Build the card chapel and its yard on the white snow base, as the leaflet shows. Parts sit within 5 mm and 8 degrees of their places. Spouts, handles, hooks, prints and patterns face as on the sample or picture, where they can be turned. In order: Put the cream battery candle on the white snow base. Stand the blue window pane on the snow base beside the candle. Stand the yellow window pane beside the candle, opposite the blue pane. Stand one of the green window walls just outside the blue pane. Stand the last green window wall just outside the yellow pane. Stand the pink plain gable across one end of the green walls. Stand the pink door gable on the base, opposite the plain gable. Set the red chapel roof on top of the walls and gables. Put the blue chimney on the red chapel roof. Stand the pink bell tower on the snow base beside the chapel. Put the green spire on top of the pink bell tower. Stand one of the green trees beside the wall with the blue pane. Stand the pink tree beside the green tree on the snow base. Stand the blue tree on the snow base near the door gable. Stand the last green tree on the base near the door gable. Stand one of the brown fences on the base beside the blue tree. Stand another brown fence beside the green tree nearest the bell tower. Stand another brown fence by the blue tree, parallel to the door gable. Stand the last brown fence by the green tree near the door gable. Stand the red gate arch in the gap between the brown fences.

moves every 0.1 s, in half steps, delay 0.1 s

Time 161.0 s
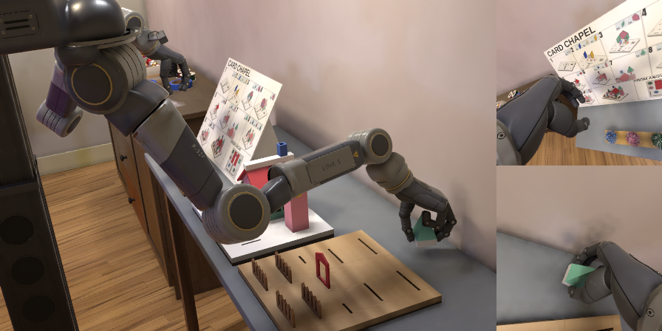C523 R577650505500600500600500502036t515521624i524571625m506572625r490541559l478541554e486606458 L440602651500600500430500428028t515475624i524432625m506432625r490460566l479461559e368601607

R472456546500490500500
R458446554500488500500
R443442555500486500500e504498505
R431442549500486500500
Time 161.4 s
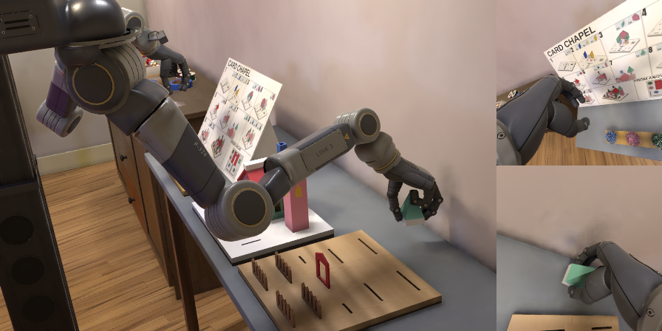C523 R571641514501600500600499509036t515521624i524571625m506572625r490541559l478541554e487606460 L440602651500600500430500428028t515475624i524432625m506432625r490460566l479461559e368601607

R425444538500488500500
R421448535500488500500
R419450534499488503500
R416452533499488503500
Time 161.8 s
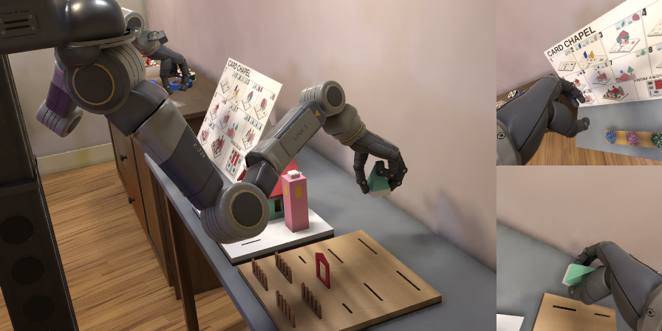C523 R555628524502600500598498518036t515521624i524571625m506572625r490541559l478541554e485607460 L440602651500600500430500428028t515475624i524432625m506432625r490460566l479461559e368601607

R415452529500488500500e500502506
R412456522500490500500e498502505
R407460515501490502500e495504510
R406462511501490502500e494504513
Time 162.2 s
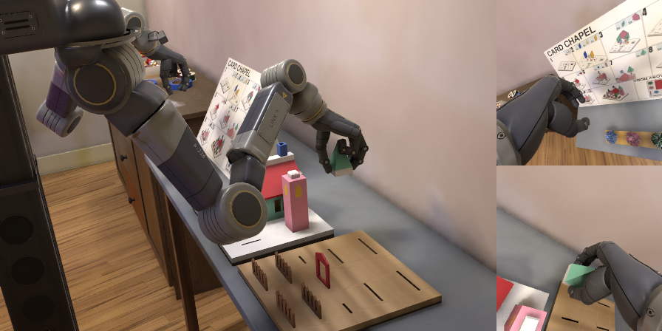C523 R537618531501600500596499527036t515521624i524571625m506572625r490541559l478541554e484608462 L440602651500600500430500428028t515475624i524432625m506432625r490460566l479461559e368601607

R409468508498492501500t502506499m500498500r500501499e495504515
R425486504498494501500e489508510
R444506504e482512502
R470518500500498500500e480514497
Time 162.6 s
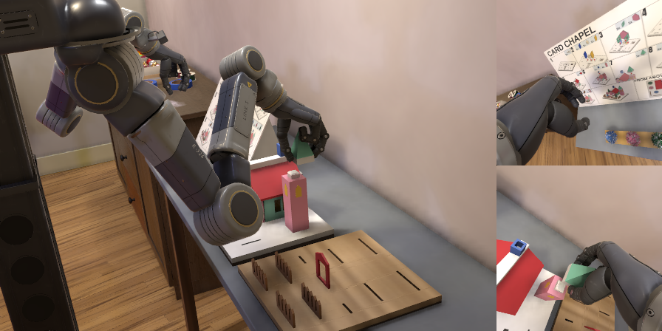C523 R518612533501600500595499533036t515521624i524571625m507572625r490542559l478541553e482610464 L440602651500600500430500428028t515475624i524432625m506432625r490460566l479461559e368601607

R491520499
R499514498
R499504498501500502500
hold
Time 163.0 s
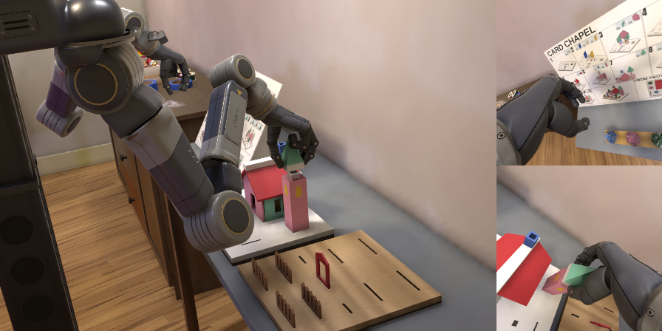C523 R514616534501600500594499533036t516521624i524571625m507572625r490542559l478541553e478612463 L440602651500600500430500428028t515475624i524432625m506432625r490460566l479461559e368601607

hold
R501502497499498498500
R501504497
R501506496497498499500
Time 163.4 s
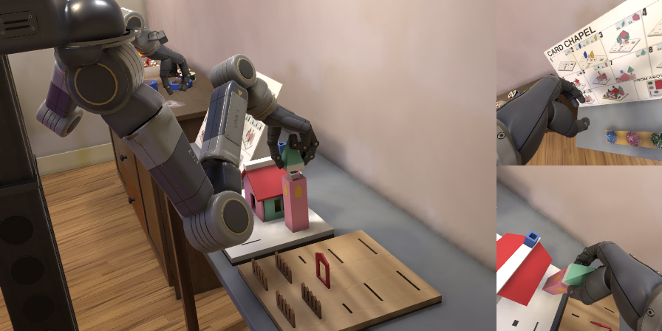C523 R514616534501600500594499534036t516521624i524571625m507572625r490542559l478541553e478612463 L440602651500600500430500428028t515475624i524432625m506432625r490460566l479461559e368601607

R501506496497498499500t500506499
R499504496
R499504496
hold
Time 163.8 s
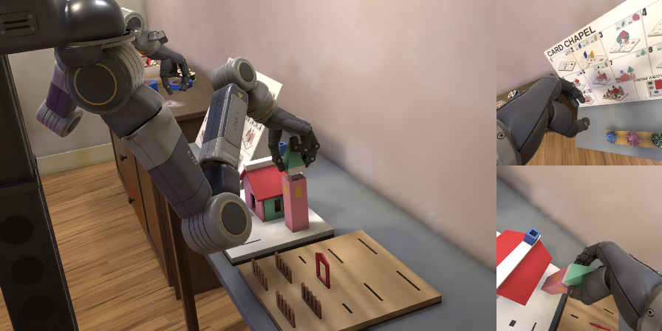C523 R515618534502600498594499535036t515521624i524571625m507572625r490542559l478541553e478613463 L440602651500600500430500428028t515475624i524432625m506432625r490460566l479461559e368601607

R497504499
R497504499
R499506498
R499506498
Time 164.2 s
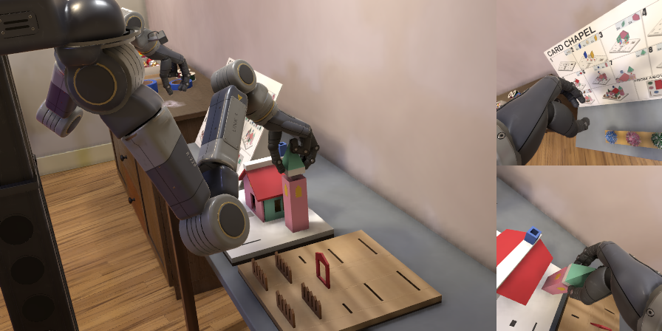C523 R514618534502600498594499535036t515521624i524571625m507572625r490542559l478541553e477613463 L440602651500600500430500428028t515475624i524432625m506432625r490460566l479461559e368601607

R499506496
hold
R499500498
hold
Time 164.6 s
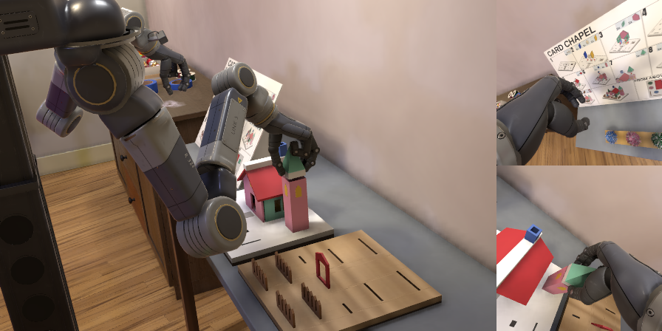C523 R514620533502600498594499535036t515521624i524571625m507572625r490542559l478541553e475614462 L440602651500600500430500428028t515475624i524432625m506432625r490460566l479461559e368601607

hold
R499504498t500508499m500497499
R499508498t500509498i499495499r500500499l500500499
R499510496m500496499r500501498l500500498
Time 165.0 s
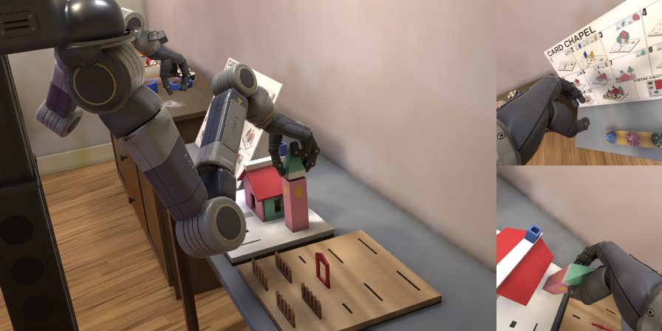C523 R515621534502600498594499535036t515521624i524571625m507572625r490542559l478541553e475614462 L440602651500600500430500428028t515475624i524432625m506432625r490460566l479461559e368601607

R497508497
Rt501509499l500501499
R499502498
hold
R499502498500502500500
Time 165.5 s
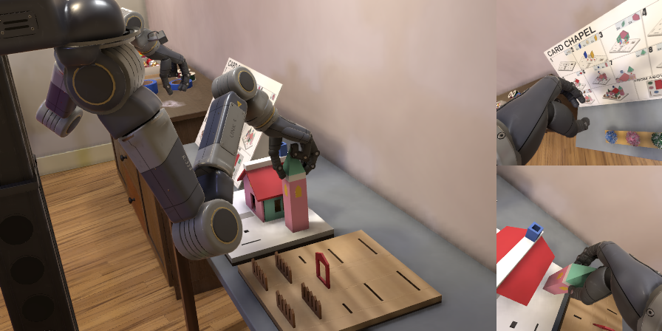C523 R515622534502600498594499535036t515521624i524571625m507572625r490543557l478542552e474615462 L440602651500600500430500428028t515475624i524432625m506432625r490460566l479461559e368601607

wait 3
Rt501505500i500497500m500498500
R499500496t500501500i500499500m500499500
Rt500499500i500501500m500501500
Rt500497500i500503500m500503500
R499498498t500497500i500504500m500504500
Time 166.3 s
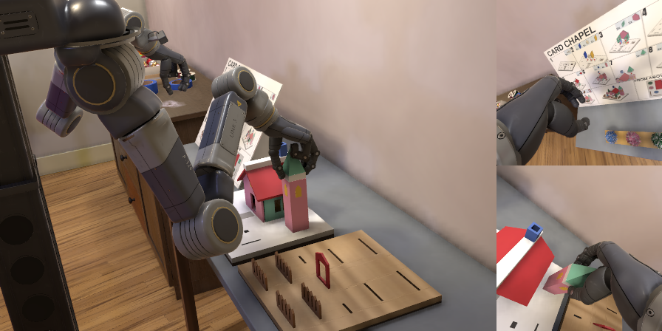C523 R514622534502600498594499534038t514520624i524572625m507573625r490543557l478542552e474615462 L440602651500600500430500428028t515475624i524432625m506432625r490460566l479461559e368601607

R499496498t500495500i500506500m500506500r500499502l500499501
Rr500500503l500498503
Rr500500504l501498505
Rr500499503
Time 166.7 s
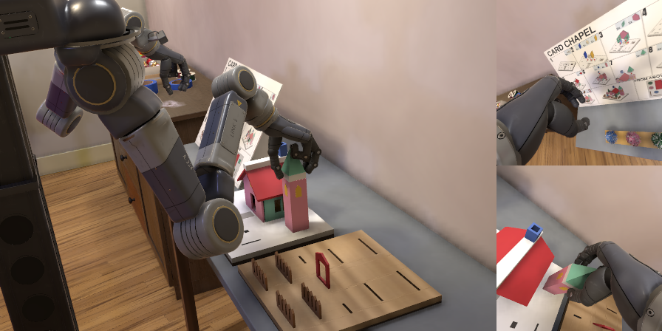C523 R515621534502600498594499534049t514515624i524578625m507579625r490542559l478540553e474615462 L440602651500600500430500428028t515475624i524432625m506432625r490460566l479461559e368601607

R499498496r500499503l500500503
R499496496t501500500l500500502
R499488498r500500502
R497476499r500500502l500500502
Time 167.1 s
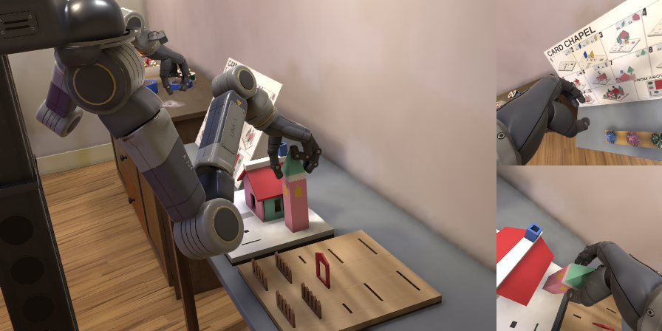C523 R514621533502600498594499534050t515514624i524579625m507579625r490541562l478540557e474615462 L440602651500600500430500428028t515475624i524432625m506432625r490460566l479461559e368601607

R497456499
R499436498r500500502l501500501
R499420498e567458525
R499412498r500499501l501499500e574446528
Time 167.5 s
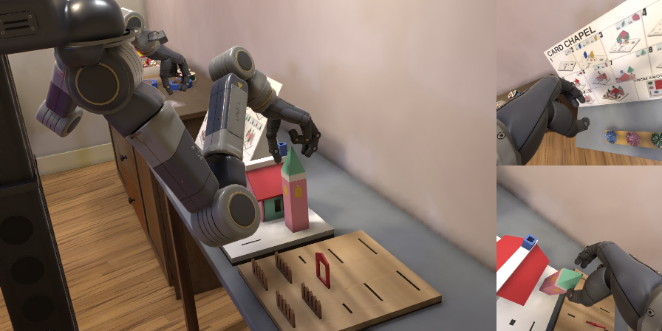C523 R514610534502600498594499534050t515514624i524579625m507579625r490541565l478540559e482611465 L440602651500600500430500428028t515475624i524432625m506432625r490460566l479461559e368601607

R497416499502498499500e588422508
R497430499t500502500i500498500m500498500r500499501l500499500e598392477
R500460494t500505500i500495500m500495500e569410468
R500492494498502501500i500495500e530456478
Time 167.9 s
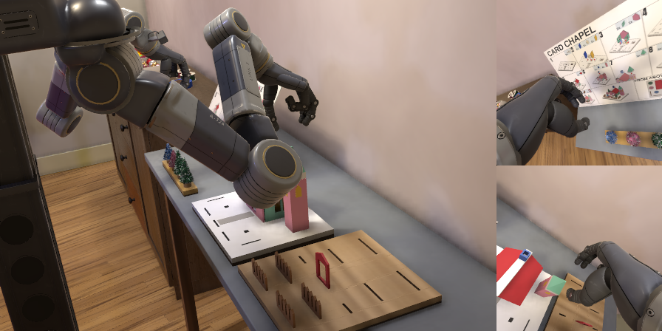C523 R515593534503600499594497535048t515515625i524578625m507579625r490540566l479539559e500593466 L440602651500600500430500428028t515475624i524432625m506432625r490460566l479461559e368601607

Rt500505500i500496500m500495500e507488491
R499502498t500505499i500497499
Rt499500500i500499500m500499500
Rt499500500
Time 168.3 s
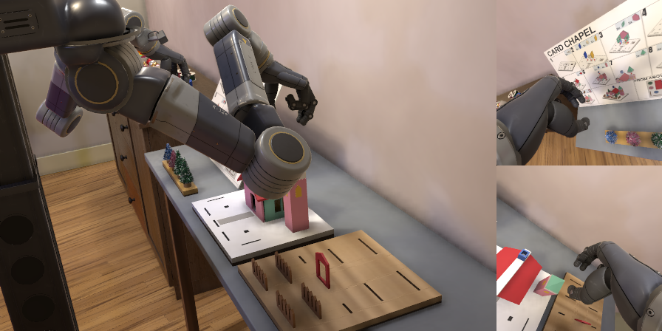C523 R514594534503600498594498534036t515521624i524572625m507573625r490540566l479539559e504588463 L440602651500600500430500428028t515475624i524432625m506432625r490460566l479461559e368601607

Rt500499500
B497503500
B489511500
B479522500
B470531501
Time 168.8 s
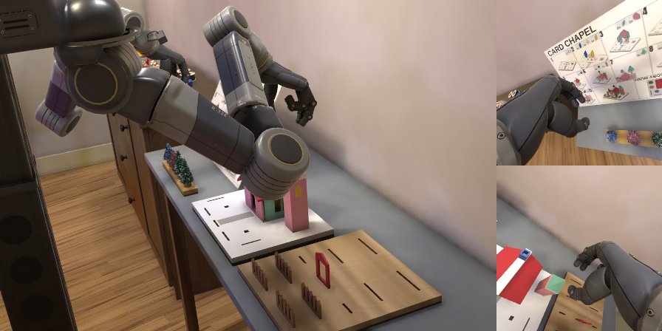C523 R513594534502600498594499534038t515521624i524573625m507573625r490540566l479539559e502588464 L438602652499600501430500428028t515475624i524432625m506432625r490460566l479461559e366601608

B463537501
B459541501
R498500501500500500500 B458543501
B460541501
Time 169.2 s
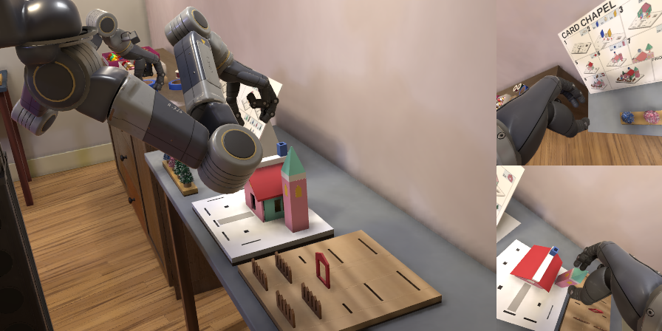C523 R492593544503600498594498535038t515521624i524573625m507573625r490540566l479539559e482588474 L417602661500600500431500428028t515475624i524432625m506432625r490460566l479461559e346601616

B465536500
B471529500
B479521500
B489511500
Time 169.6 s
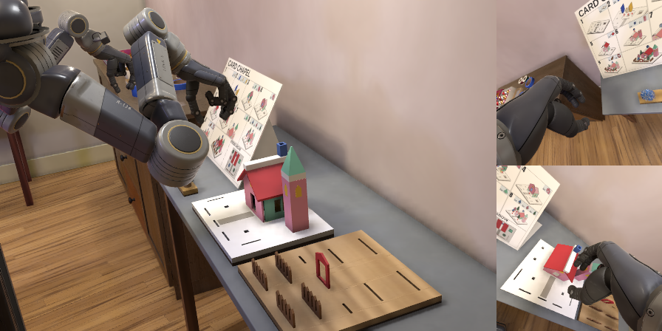C523 R471594554503600498594498535038t515521624i524573625m507573625r490540566l479539559e461588483 L396602671500600500431500428028t515475624i524432625m506432625r490460566l479461559e325601626

R506500493
hold
hold
hold
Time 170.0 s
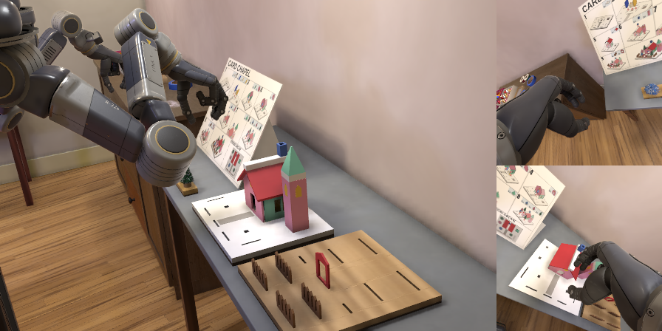C523 R468594555502600498594498535038t515521624i524573625m507573625r490540566l479539559e458588484 L393602672500600500430500428028t515475624i524432625m506432625r490460566l479461559e322601628

hold
hold
hold
hold
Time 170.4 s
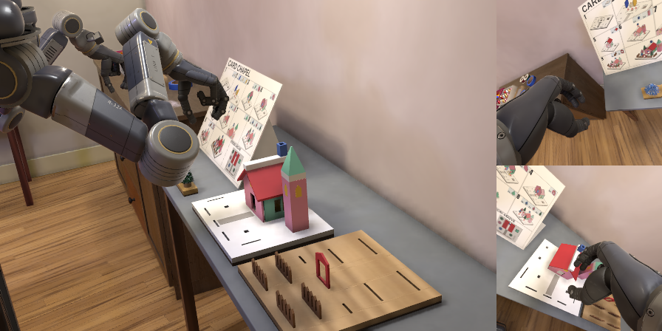C523 R468594555502600498594498535038t515521624i524573625m507573625r490540566l479539559e458588485 L393602673500600500431500428028t515475624i524432625m506432625r490460566l479461559e322601627

hold
hold
R495502504500496500500
R490504512497490499500e508488497
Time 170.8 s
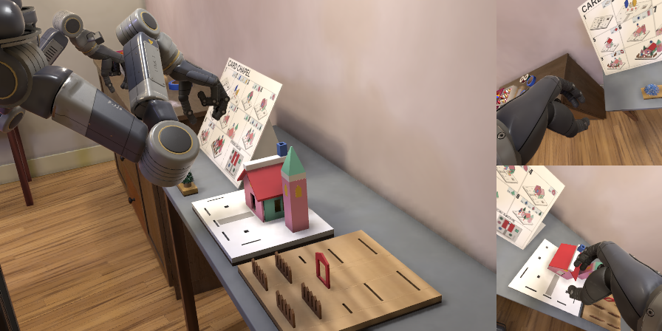C523 R468594555502600498594498535038t515521624i524573625m507573625r490540566l479539559e458588485 L393602673500600500431500428028t515475624i524432625m506432625r490460566l479461559e322601628

R486510524497482499500e514476497
R483516534495474498500e511482502
R479520542495468498500e505494513
R475522548494464496500e502498518
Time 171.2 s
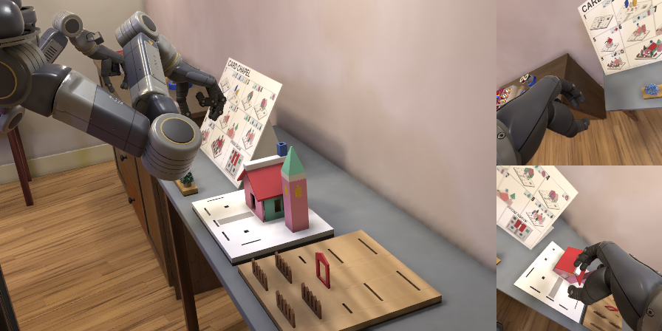C523 R466596560504600496588499547038t515521624i524573625m507573625r490540566l479539559e460584485 L393602673500600500431500428028t515475624i524432625m506432625r490460566l479461559e322601627

R473522548494464496500e503498520
R475522548494464496500
R475522548496464495500
R475522548496464495500
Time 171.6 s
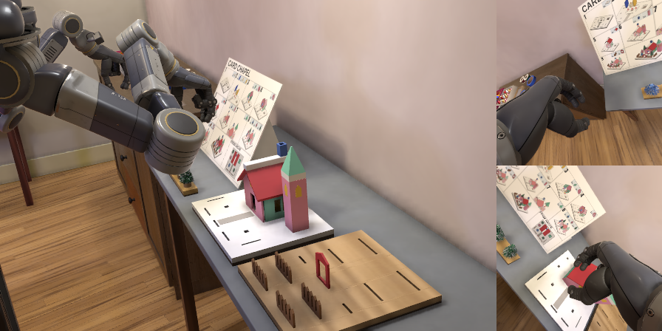C523 R461601571508599492572499569038t515521624i524573625m507573625r490540566l479539559e461584490 L393602673500600500431500428028t515475624i524432625m506432625r490460566l479461559e322601628

R475522548496464495500
R475522548498464494500e494508524
R474522546498464494500
R474524546497464492500
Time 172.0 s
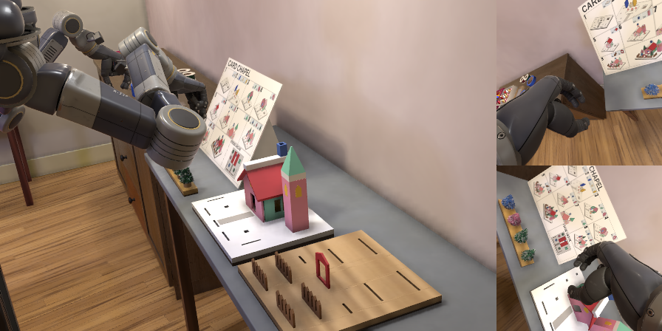C523 R456606583514599492551500586038t515521624i524573625m507573625r490540566l479539559e460584495 L393602673500600500431500428028t515475624i524432625m506432625r490460566l479461559e322601628

R474522546499464492500
R474522546500464494500
R474522546500464494500
R475522548500464494500
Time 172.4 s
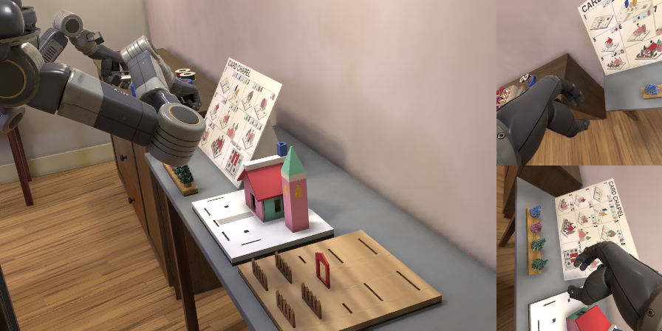C523 R451612593522598495525500597038t515521624i524573625m507573625r490540566l479539559e460584500 L393602673500600500431500428028t515475624i524432625m506432625r490460566l479461559e322601628

R476522545500464494500e501488527
R476522545499466492500
R476522545502466493500
R474524546502464493500
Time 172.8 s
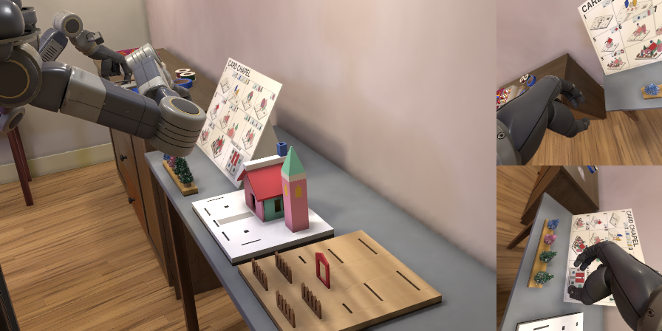C523 R446617605528596500498500600038t515521624i524573625m507573625r490540566l479539559e460582507 L393602673500600500431500428028t515475624i524432625m506432625r490460566l479461559e322601628

R476536545502464493500
R477550542502466493500
R481566530502474495500e487514516
R487572517503482497500e486520507
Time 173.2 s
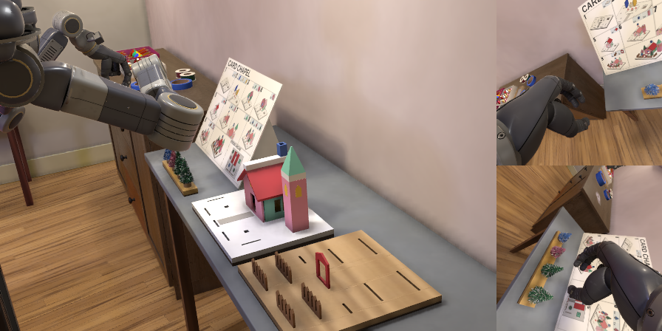C523 R441625615532594508472501596038t515521624i524573625m507573625r490540566l479539559e458583513 L393602673500600500431500428028t515475624i524432625m506432625r490460566l479461559e322601628

R494558507e485520501
R498536501
R499516498
hold
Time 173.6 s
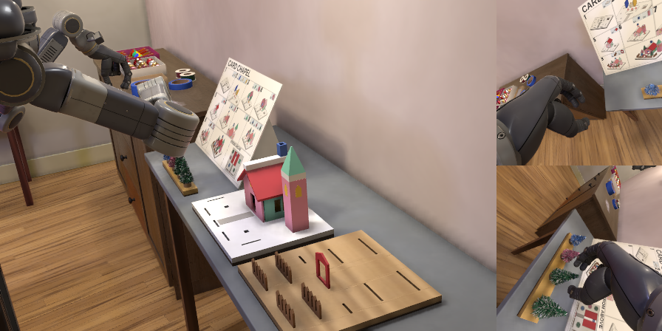C523 R439637619532594512464500593038t515521624i524573625m507573625r490540566l479539559e455586514 L393602673500600500431500428028t515475624i524432625m506432625r490460566l479461559e322601627

hold
hold
hold
R497510497500498500500
R497522497t500502500i500498500m500498500
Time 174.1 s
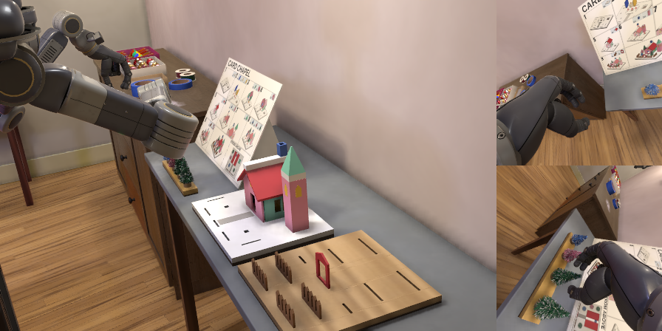C523 R439638618532594512464500593038t515521624i524573625m507573625r490540566l479539559e455587514 L393602673500600500431500428028t515475624i524432625m506432625r490460566l479461559e322601627

R497526499t500504500r500500499
R497524499t500502500r499500500
R499514498t500503500i500498500m500498500r500500499
R499504496t500499500i500499500m500499500r500500501
